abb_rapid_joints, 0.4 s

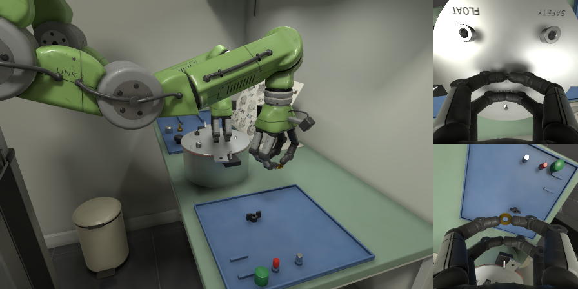R joints -1 -16 71 51 130 134 -63, 498 -193 165, 0 0 -100, -97 -23 0, 14, tips 18 -15 131, 18 15 131, -18 2 128, -18 -12 129. L joints -15 5 26 79 126 141 31, 501 87 117, 0 0 -100, 32 95 0, 2, tips 19 10 130, 18 -8 130, -18 -5 129, -18 5 129. Torso joints 829. Base. Camera 141 -639 465, 39 83 -41, 90 -43 -1
T_ROB_R: MoveAbsJ [-0.8,-15.9,70.9,51.2,129.8,134.5,-62.7], vmax, fine, tool0;
T_ROB_R: g_MoveTo 14.1;
T_ROB_R: Set_thumb [18.4,-15.1,131.3];
T_ROB_R: Set_index [18.4,15.0,131.3];
T_ROB_R: Set_middle [-18.4,1.7,128.2];
T_ROB_R: Set_ring [-18.4,-11.7,128.7];
T_ROB_L: MoveAbsJ [-14.7,5.2,25.7,78.5,125.6,140.6,31.3], vmax, fine, tool0;
T_ROB_L: g_MoveTo 2.3;
T_ROB_L: Set_thumb [18.8,10.3,129.6];
T_ROB_L: Set_index [18.4,-8.0,129.6];
T_ROB_L: Set_middle [-18.4,-5.0,128.7];
T_ROB_L: Set_ring [-18.4,4.9,128.9];
Set_torso [829.1];
Set_base [0.0,0.0,0.0];

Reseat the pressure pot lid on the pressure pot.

T_ROB_R: MoveAbsJ [-0.8,-16.3,71.1,51.4,129.7,134.5,-62.8], vmax, fine, tool0;
T_ROB_R: g_MoveTo 0.3;
T_ROB_R: Set_thumb [18.4,-10.1,127.9];
T_ROB_R: Set_index [18.4,7.0,126.9];
T_ROB_R: Set_middle [-18.4,0.0,127.5];
T_ROB_R: Set_ring [-18.4,-9.9,128.0];
T_ROB_L: MoveAbsJ [-14.8,4.4,27.7,78.7,123.5,143.3,29.5], vmax, fine, tool0;
T_ROB_L: g_MoveTo 0.0;
T_ROB_L: Set_thumb [18.6,-7.4,117.2];
T_ROB_L: Set_index [18.4,18.1,110.1];
T_ROB_L: Set_middle [-18.4,19.0,109.2];
T_ROB_L: Set_ring [-18.4,-19.2,109.2];
